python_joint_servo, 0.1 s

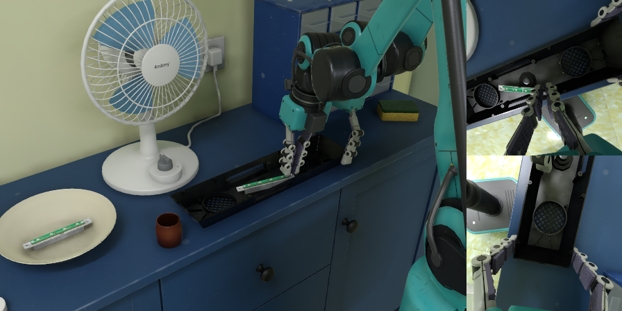R joints 26 28 157 14 92 -97, 406 -289 23, 8 23 -97, 95 -32 0, 100. L joints -42 29 144 -5 81 14, 424 -146 52, 17 -4 -98, -46 -88 -5, 8. Torso joints 114. Camera 37 644 599, 48 -71 -52, -83 -56 0
right.servo_j([0.447, 0.486, 2.743, 0.247, 1.597, -1.685])
right.gripper.move(0.100)
left.servo_j([-0.732, 0.515, 2.511, -0.088, 1.411, 0.253])
left.gripper.move(0.008)
torso.move(0.114)

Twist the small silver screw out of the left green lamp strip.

right.servo_j([0.446, 0.485, 2.741, 0.245, 1.597, -1.685])
right.gripper.move(0.096)
left.servo_j([-0.704, 0.503, 2.522, -0.022, 1.382, -0.180])
left.gripper.move(0.000)
